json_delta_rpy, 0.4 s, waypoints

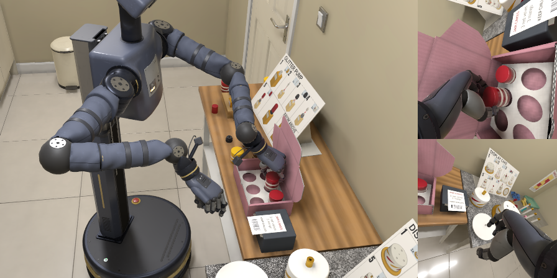R 441 -420 202, 5 -2 -100, 96 -26 5, 38, tips 15 10 124, 14 83 125, 7 44 74, -10 40 66, -21 39 60. L 609 -101 89, 12 32 -94, -94 33 0, 30, tips 18 -16 124, 17 -75 125, 6 -45 62, -10 -43 56, -22 -42 51. Base. Camera 610 -1308 1187, -16 77 -62, 97 23 4

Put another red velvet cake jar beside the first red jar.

{"right": {"position": {"x": -0.1, "y": 0.2, "z": 0.1}, "thumb": {"thumb_x": 0.4, "thumb_y": -0.1, "thumb_z": 0.0}, "index": {"index_x": -0.2, "index_y": 0.0, "index_z": 0.0}, "middle": {"middle_x": 0.0, "middle_y": 0.0, "middle_z": 0.1}, "ring": {"ring_x": -0.1, "ring_y": 0.0, "ring_z": -0.1}, "little": {"little_x": 0.2, "little_y": 0.0, "little_z": 0.0}}, "left": {"position": {"x": -0.6, "y": -0.4, "z": -22.7}, "rotation": {"roll": 0.0, "pitch": 0.0, "yaw": -0.1}, "grip": 0.15, "thumb": {"thumb_x": 1.0, "thumb_y": -33.0, "thumb_z": -9.0}, "index": {"index_x": 2.7, "index_y": 31.1, "index_z": -10.1}, "middle": {"middle_x": 0.0, "middle_y": 0.0, "middle_z": -0.1}, "ring": {"ring_x": -0.1, "ring_y": -0.3, "ring_z": -0.3}, "little": {"little_x": 0.4, "little_y": 0.0, "little_z": 0.2}}, "base": {"forward": -0.1, "left": 0.0, "turn_left": 0.0}}
